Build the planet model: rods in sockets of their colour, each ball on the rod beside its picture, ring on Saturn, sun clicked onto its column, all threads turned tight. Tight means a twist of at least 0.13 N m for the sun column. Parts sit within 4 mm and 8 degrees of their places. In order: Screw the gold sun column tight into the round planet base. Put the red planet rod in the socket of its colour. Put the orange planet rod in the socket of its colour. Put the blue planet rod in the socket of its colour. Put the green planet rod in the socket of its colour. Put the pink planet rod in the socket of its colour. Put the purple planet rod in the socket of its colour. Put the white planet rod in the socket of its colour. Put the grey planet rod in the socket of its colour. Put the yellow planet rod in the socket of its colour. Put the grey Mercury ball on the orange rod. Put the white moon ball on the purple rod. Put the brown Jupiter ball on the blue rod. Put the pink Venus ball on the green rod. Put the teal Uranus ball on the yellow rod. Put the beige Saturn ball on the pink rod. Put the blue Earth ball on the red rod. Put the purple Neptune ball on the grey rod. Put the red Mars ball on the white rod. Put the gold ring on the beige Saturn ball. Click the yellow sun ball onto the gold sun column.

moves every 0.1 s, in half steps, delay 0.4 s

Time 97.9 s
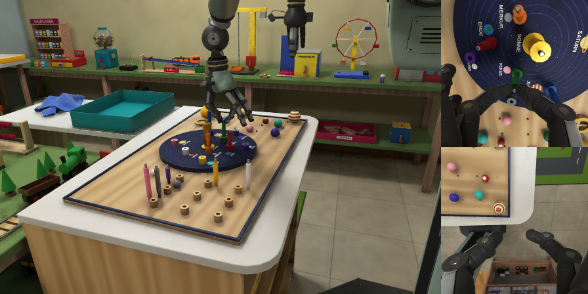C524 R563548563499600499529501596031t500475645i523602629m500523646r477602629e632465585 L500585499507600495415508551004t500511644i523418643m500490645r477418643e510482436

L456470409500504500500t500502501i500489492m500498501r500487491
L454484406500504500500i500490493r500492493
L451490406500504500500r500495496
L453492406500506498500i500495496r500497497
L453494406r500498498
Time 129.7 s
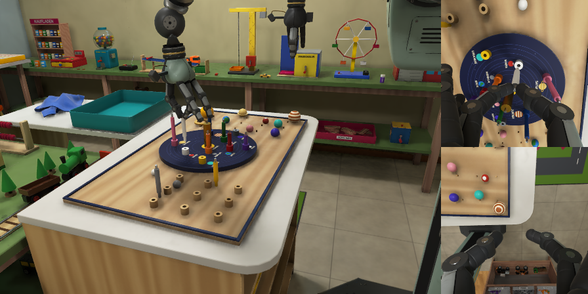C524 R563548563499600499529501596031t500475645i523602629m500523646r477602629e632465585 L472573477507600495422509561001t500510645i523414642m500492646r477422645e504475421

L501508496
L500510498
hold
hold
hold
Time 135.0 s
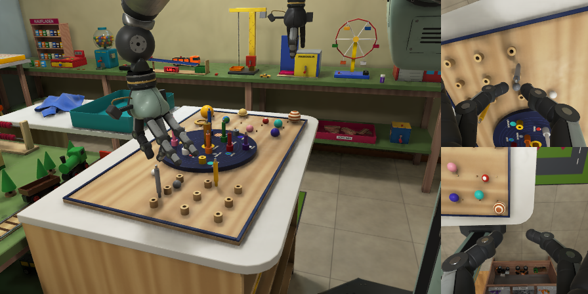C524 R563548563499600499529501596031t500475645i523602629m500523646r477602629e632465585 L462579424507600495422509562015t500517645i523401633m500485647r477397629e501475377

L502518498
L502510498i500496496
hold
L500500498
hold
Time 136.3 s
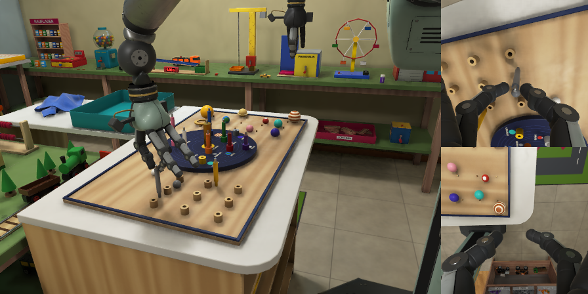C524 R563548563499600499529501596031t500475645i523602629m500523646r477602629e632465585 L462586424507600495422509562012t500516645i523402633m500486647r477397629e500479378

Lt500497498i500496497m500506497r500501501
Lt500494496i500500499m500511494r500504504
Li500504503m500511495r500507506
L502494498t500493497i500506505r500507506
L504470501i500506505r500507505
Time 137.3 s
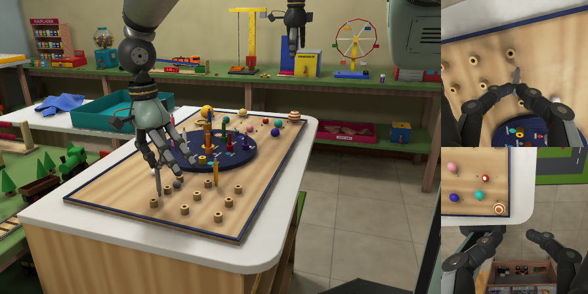C524 R562548563499600499529501596031t500475645i523602629m500523646r477602629e632465585 L462585424507600495422509562001t500511644i523404635m500492646r477404635e500478378

L550460590i500506503r500506503e500474566
L552472591i500506503e507466575
L554478593i500506503r500502501e508472579
L554482593r500503501e506488577
L554486593e506498577
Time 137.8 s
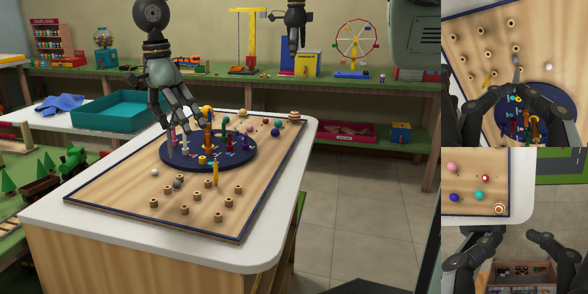C524 R563548563499600499529501596031t500475645i523602629m500523646r477602629e632465585 L470565439506600495422508562001t500511644i523415642m500492646r477415642e501469383

L554490593e511500582
L552492593e522486587
L554494593e526490589
L552496591e526504587
L556502594
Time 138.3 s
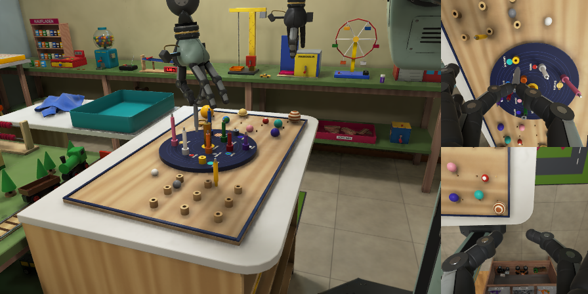C524 R563548564499600499529501596031t500475645i523602629m500523646r477602629e632465585 L484559465506600494422509562001t500511644i523421645m500492646r477421644e503463403

L552508593
L550516590
L546530579
L539540568
L526544542
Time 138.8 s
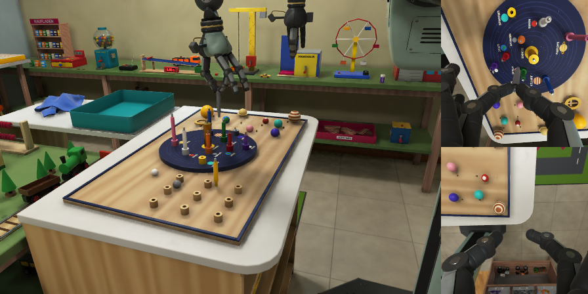C524 R563548564499600499529501596031t500475645i523602629m500523646r477602629e632465585 L499559491507600494422509562001t500511644i523422645m500492646r477421645e510462426

L513538517
L504526501
L501514496
L501506496
hold
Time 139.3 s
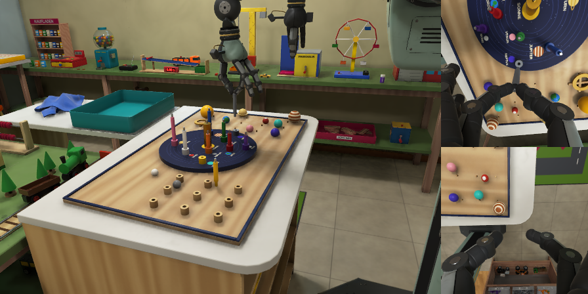C524 R563548564499600499529501596031t500475645i523602629m500523646r477602629e632465585 L509567512507600494422509562001t500511644i523422645m500492646r477421645e519471446

hold
hold
hold
hold
hold
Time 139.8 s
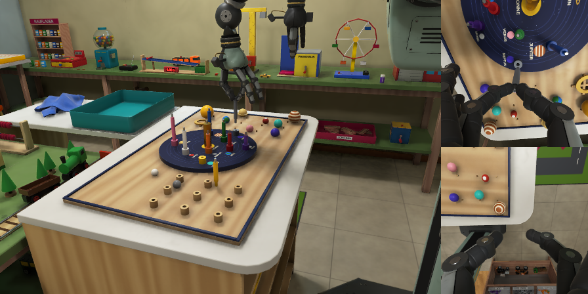C524 R563548563499600499529501596031t500475645i523602629m500523646r477602629e632465585 L510572512507600494422509562001t500511644i523422645m500492646r477421645e519474447

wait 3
L503514495
L503528495
L503528497
L501518496500498500500
L501510496
L503506497
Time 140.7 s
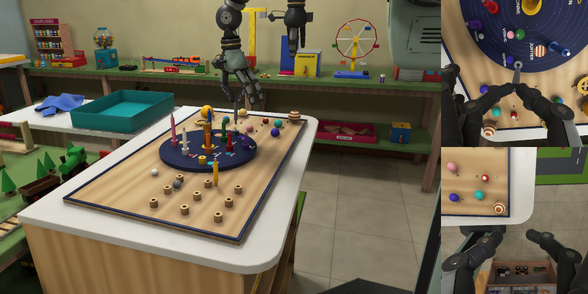C524 R563548563499600499529501596031t500475645i523602629m500523646r477602629e632465585 L510574512507600494422509562001t500511644i523422645m500492646r477421645e519474447

L503508497
L501510496
L500506498
hold
hold
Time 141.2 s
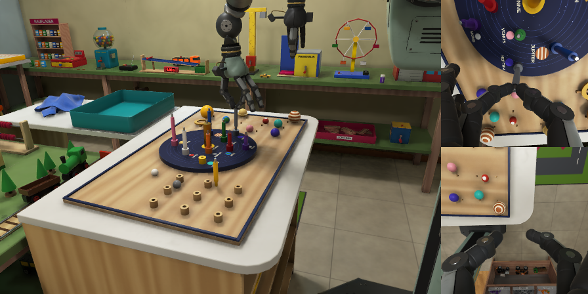C524 R563548563499600499529501596031t500475645i523602629m500523646r477602629e632465585 L510578512507600494422509561001t500510644i523422645m500492646r477421645e518478447

hold
L503506497t500492497m500512495r500501500
L503510497m500513494
L501514496
L501514496
L503514497
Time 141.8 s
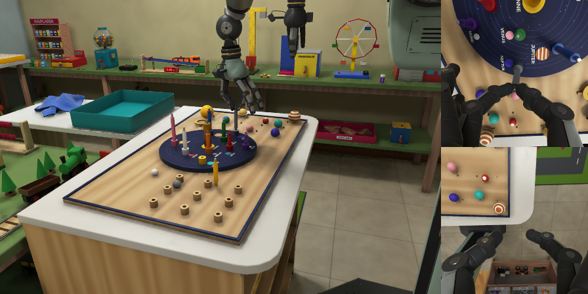C524 R563548563499600499529501596031t500475645i523602629m500523646r477602629e632465585 L510580512507600494422509561001t500510644i523422645m500492646r477421645e518479448

L503516495
L503522495
L503526495t500495499i500499499m500508498r500498499
Li500495497r500494498
Li500493496r500492497
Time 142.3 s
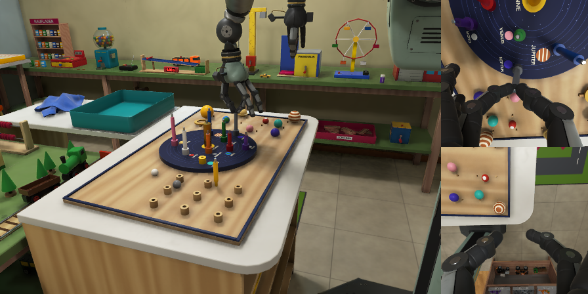C524 R563548563499600499529501596031t500475645i523602629m500523646r477602629e632465585 L510582512507600495421509561000t500510644i523422645m500492646r477423645e518480448

Li500492496r500493497
Lr500495497
L503522495t500497499m500506499r500498499
L503510495t500499500i500502501m500502500r500501500
L503498497t500501500i500504502m500500501r500502501
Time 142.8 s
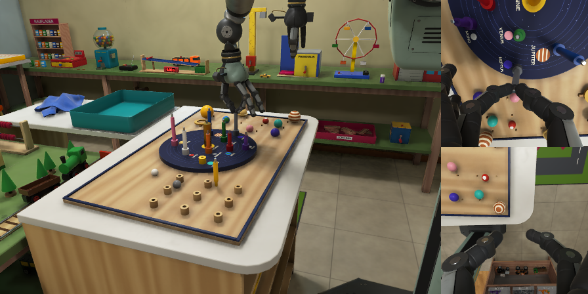C524 R563548563499600499529501596031t500475645i523602629m500523646r477602629e632465585 L510582512507600495421508561000t500510644i523417642m500491645r477416642e518481448

L503498497m500499500
L503498497t500501500i500502501r500501501
Lt500502500m500499499
L503494497t500504500m500498499
L503484497t500505500m500497499
